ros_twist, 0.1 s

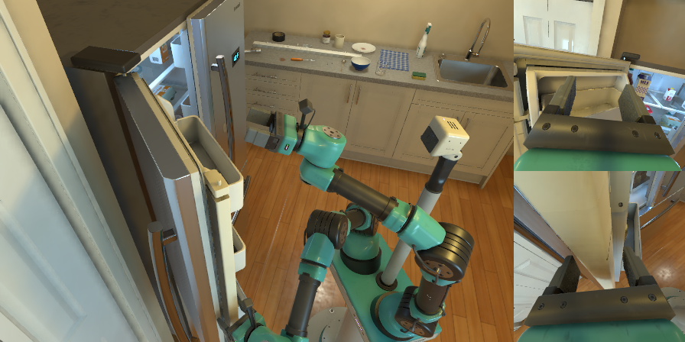R 652 125 1149, 43 -82 -38, -89 -46 0, 71. L 541 -60 1701, 91 -28 30, -30 -96 0, 70. Camera 702 591 2176, -19 -71 -68, -97 26 0

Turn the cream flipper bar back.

right_twist: {linear: {x: 0.009, y: -0.007, z: -0.004}, angular: {x: 0.03, y: 0.03, z: -0.03}}
right_gripper: {position: 0.088}
left_twist: {linear: {x: 0.000, y: 0.000, z: 0.000}, angular: {x: 0.00, y: 0.00, z: 0.00}}
left_gripper: {position: 0.070}
